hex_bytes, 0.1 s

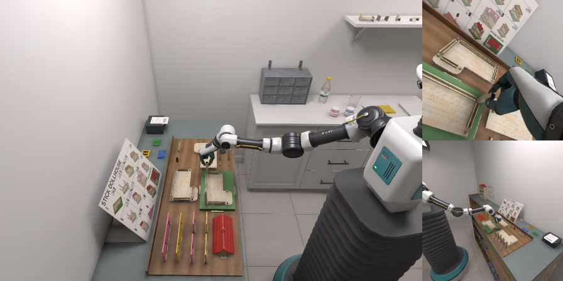R -22 1008 1036, 1 100 0, -100 1 7, 4, tips 15 32 125, 16 58 126, 7 45 64, -10 42 58, -22 42 52. Base. Camera 1119, 0 63 77, 100 0 0

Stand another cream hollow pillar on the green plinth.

800800800800800800DA07FE7C37F47FF8537F380080081C8008008007FC7F380E800800800
